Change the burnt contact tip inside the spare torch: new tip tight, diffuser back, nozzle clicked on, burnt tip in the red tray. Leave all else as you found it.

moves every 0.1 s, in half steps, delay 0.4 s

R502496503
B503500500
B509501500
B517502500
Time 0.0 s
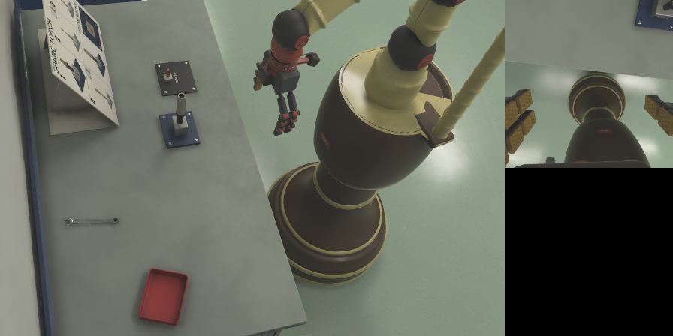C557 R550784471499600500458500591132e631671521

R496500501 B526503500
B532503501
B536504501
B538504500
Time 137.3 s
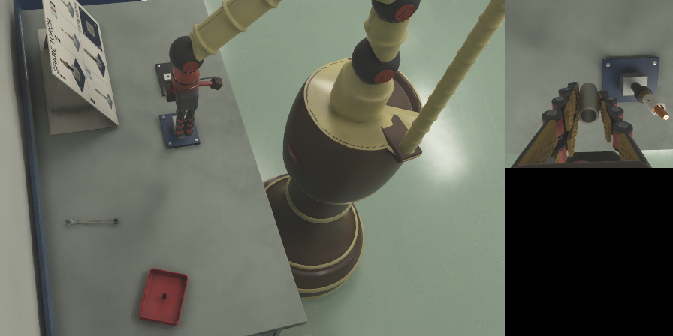C557 R496815482500600499473500596024e578681505

R497496574500500500500
R498508554
R500512532
R501508512
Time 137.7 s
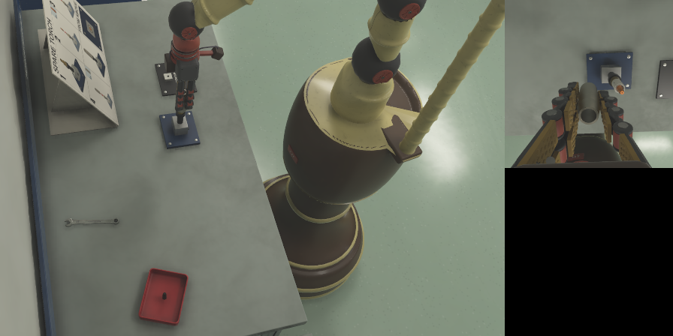C557 R495802493500600500472501596024e583678510

hold
hold
R504496499
hold
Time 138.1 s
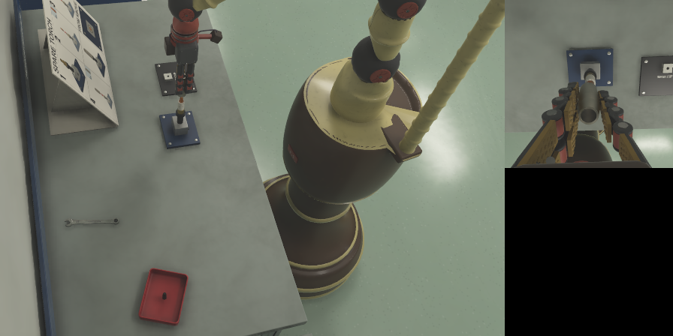C557 R494804504500600499473501596024e582678512

hold
hold
hold
hold
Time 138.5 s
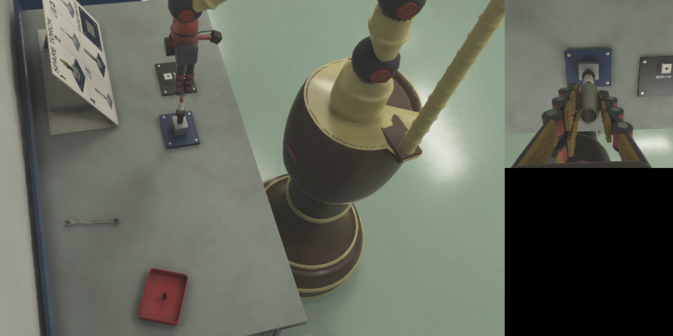C557 R494804504500600500473500596024e582678512

R503516501
R503534501
R503542501
R502536499
R503534501
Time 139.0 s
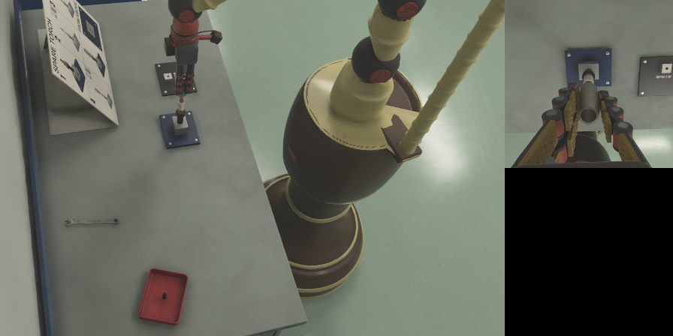C557 R494805504500600500473500596024e581679512

R506534501
R507546500
R503538501500500500510
R503514501500500500507
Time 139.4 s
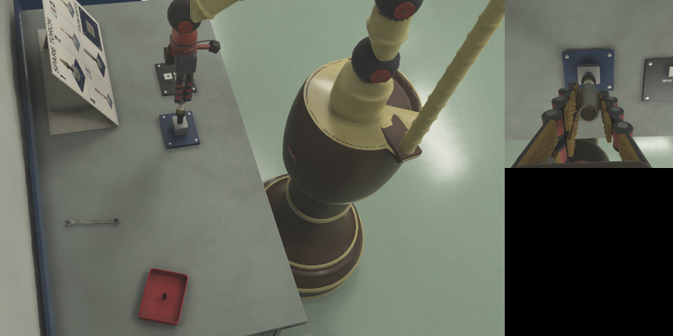C557 R494813503500600500473500596025e577681512

hold
hold
hold
hold
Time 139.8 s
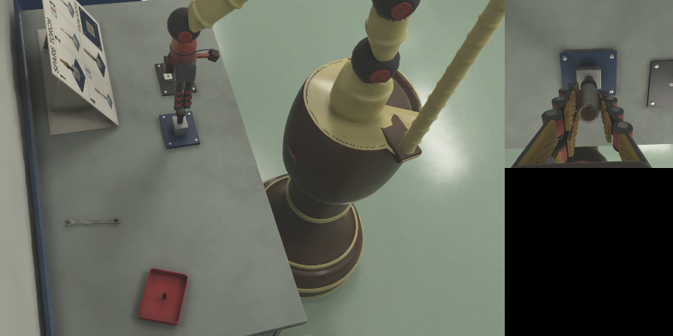C557 R494821503500600500473500596024e574684511

R500498500500500500468
hold
hold
hold
